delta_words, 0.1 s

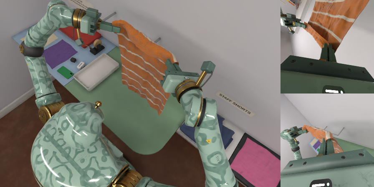R 96 423 363, -23 24 94, 94 32 14, 2. L -88 417 526, 97 22 -11, 4 31 95, 2. Base. Camera 1129, 0 86 51, 100 1 0

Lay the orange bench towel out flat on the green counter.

R right 14 down 14 away 15 tipaway 0 close 2 L right 13 down 14 away 15 ccw 1 close 2
